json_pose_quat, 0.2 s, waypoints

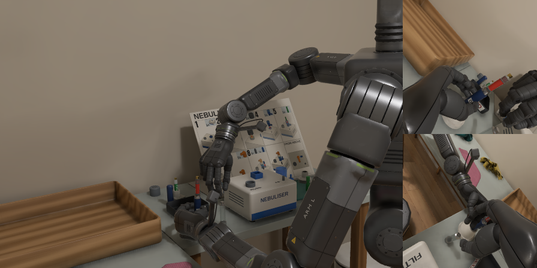R 426 -114 112, -1 3 -100, 16 99 3, 31, tips 15 24 124, 24 70 125, 7 70 125, -10 40 66, -21 39 59. L 479 -57 69, 16 -98 -10, -99 -16 0, 13, tips 16 -32 124, 24 -59 126, 7 -60 125, -10 -43 56, -22 -42 51. Base. Camera -38 1088 600, 38 -89 -25, -92 -38 -5
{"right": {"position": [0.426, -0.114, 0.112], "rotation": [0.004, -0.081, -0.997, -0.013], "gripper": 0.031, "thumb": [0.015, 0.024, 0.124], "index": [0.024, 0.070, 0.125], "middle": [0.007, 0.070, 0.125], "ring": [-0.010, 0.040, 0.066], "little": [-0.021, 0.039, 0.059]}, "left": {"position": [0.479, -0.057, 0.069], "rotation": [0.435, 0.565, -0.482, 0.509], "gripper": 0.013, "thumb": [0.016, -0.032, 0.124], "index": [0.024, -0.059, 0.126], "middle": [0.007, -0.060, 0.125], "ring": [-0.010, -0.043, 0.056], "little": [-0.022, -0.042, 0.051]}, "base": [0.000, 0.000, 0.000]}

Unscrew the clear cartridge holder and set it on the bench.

{"right": {"position": [0.432, -0.109, 0.145], "rotation": [0.001, -0.072, -0.997, -0.009], "gripper": 0.027, "thumb": [0.015, 0.025, 0.124], "index": [0.024, 0.068, 0.125], "middle": [0.007, 0.068, 0.125], "ring": [-0.011, 0.040, 0.066]}, "left": {"position": [0.479, -0.058, 0.068], "gripper": 0.000, "thumb": [0.015, -0.055, 0.115], "index": [0.022, -0.047, 0.121], "middle": [0.005, -0.049, 0.120], "little": [-0.021, -0.042, 0.051]}}
